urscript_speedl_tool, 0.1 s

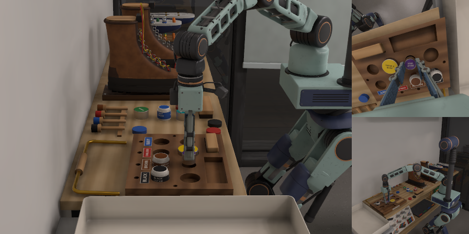R 41 610 1325, 0 100 1, 1 1 -100, 35. Base. Camera 687, 0 37 93, 100 -1 0

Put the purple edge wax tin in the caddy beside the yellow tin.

speedl(in_tool([0.000, -0.005, 0.020, 0.00, 0.00, 0.00]), a=5)
rq_move(204)
set_base([0.000, 0.000, 0.00])
